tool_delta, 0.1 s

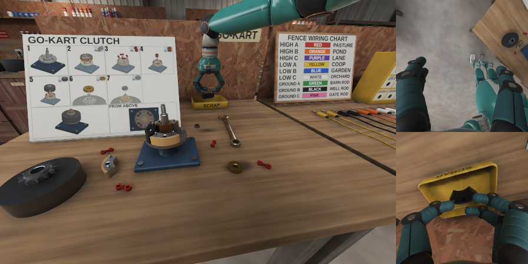R 49 143 616, 2 98 18, -100 1 6, 23, tips 0 -22 130, 12 26 132, -12 12 128. L -490 -215 -111, 0 100 1, 70 0 72, 126, tips 0 75 145, 12 -74 147, -12 -74 147. Base. Head -46 30. Camera 211, 0 50 87, 100 0 0

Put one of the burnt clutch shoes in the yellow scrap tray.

R506501518500500499485t500508495i500484492m500500500 L500500500
